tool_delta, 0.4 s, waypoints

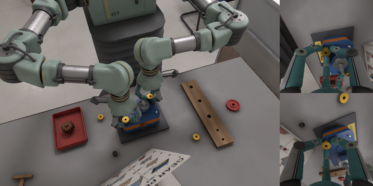R -84 667 373, 0 100 -1, 56 0 83, 29, tips 0 -22 146, 20 11 147, -19 11 147. L 10 668 473, 0 100 0, 62 0 -79, 24, tips 0 19 145, 19 -9 145, -17 -10 145. Base. Camera 763, -4 80 59, 100 5 0

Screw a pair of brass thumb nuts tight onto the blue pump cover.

R499500500500500504481t500509497i488493495m512493495 L500500500500500504482t500490496i486506494m513507495 B500500500
